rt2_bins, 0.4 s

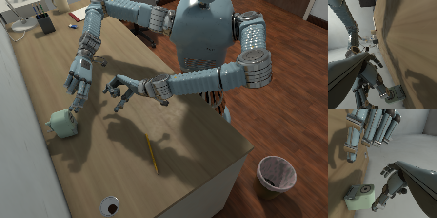R 529 -427 889, 56 -52 -65, 80 56 24, 108, tips 16 26 126, 26 152 127, 7 152 127, -10 63 71, -21 61 63. L 469 -313 843, 61 -62 -50, 72 70 1, 61, tips 16 -31 127, 16 -147 127, 7 -69 81, -9 -63 72, -20 -60 63. Camera 1003 56 1487, -62 -18 -77, -21 98 -6

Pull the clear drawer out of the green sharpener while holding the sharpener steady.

0 145 114 110 128 128 128 20 128 132 130 128 124 127 128 123 128 128 128 128 128 128 128 130 121 122 128 128 128 112 128 128 128 128 128 128 128 128 128 128 128 128 128 128 128
